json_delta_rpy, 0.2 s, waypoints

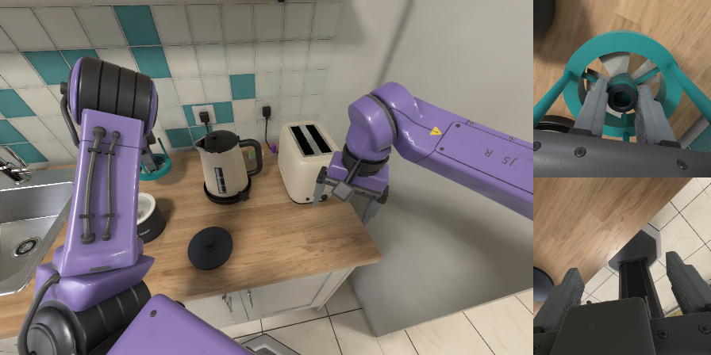R 424 2 1134, 0 0 -100, 0 -100 0, 94. L 416 626 1029, 1 1 -100, 63 78 1, 32. Base. Camera 124 35 1482, 63 31 -71, 44 -90 0

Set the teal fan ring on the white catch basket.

{"right": {"position": {"x": -0.3, "y": 0.0, "z": 0.1}, "rotation": {"roll": 0.0, "pitch": -0.1, "yaw": 0.0}}, "left": {"position": {"x": -45.4, "y": -25.4, "z": 40.0}, "rotation": {"roll": -0.3, "pitch": 0.3, "yaw": 0.0}, "grip": 0.00}, "base": {"forward": 0.2, "left": 0.0, "turn_left": 0.0}}
